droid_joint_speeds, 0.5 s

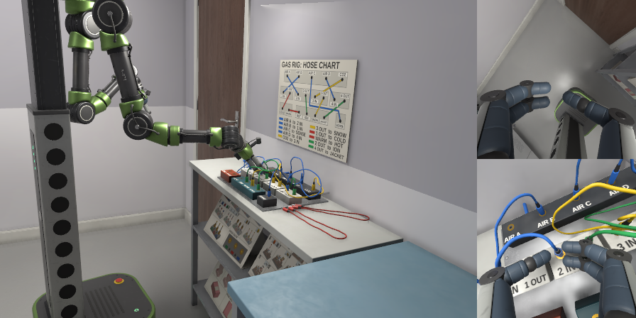R joints 24 5 83 56 -56 59, 636 -370 912, 65 -20 -73, -43 -89 -13, 15, tips 0 -16 129, 12 16 131, -12 15 130. L joints 26 -14 141 27 -110 100, 358 341 1058, 11 33 -94, 48 -84 -24, 16, tips 0 17 130, 12 -16 131, -12 -16 130. Torso joints 743. Base. Camera -299 -1572 1334, 54 80 -24, 83 -55 3

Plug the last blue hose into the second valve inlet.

[0.00, 0.00, 0.00, 0.00, 0.00, 0.00, 1.00, 0.000, 0.015, 0.001, 0.000, -0.019, 0.000, 0.000, -0.015, -0.001, 0.00, 0.00, 0.00, 0.00, 0.00, 0.00, 0.87, 0.000, 0.000, 0.000, 0.000, 0.000, 0.000, 0.000, 0.000, 0.000, 0.000, 0.000, 0.000, 0.000]
